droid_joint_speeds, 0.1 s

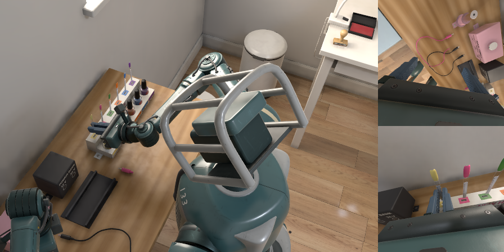R joints 64 56 -96 121 -12 -67 99, 535 -223 96, 94 -4 -34, -4 -100 0, 9. L joints 111 56 -93 116 -73 98 -74, 389 227 244, -1 -1 -100, 71 -70 0, 110. Torso joints 365. Base. Camera -20 518 1234, 19 -60 -78, -94 -35 5

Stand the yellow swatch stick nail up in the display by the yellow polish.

[-0.06, -0.02, -0.01, -0.06, -0.08, 0.02, 0.05, 0.94, 0.00, 0.00, 0.00, 0.00, 0.00, 0.00, 0.00, 0.00, 0.000, 0.000, 0.000, 0.00]
